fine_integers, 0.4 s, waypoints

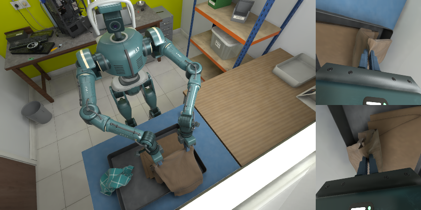R 651 -74 164, 37 7 -93, -93 0 -37, 7. L 656 100 168, 38 -8 -92, 92 0 39, 7. Base. Camera 822 -127 1021, -50 21 -84, 44 89 -4
65072,-7358,16437,-19974,19720,-3157,703,65586,10011,16779,19871,19560,3158,673,0,0,0

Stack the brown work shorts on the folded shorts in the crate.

58161,-7725,11263,-20690,20577,-1763,457,58801,9707,11549,20665,20443,1722,450,9,-6,0
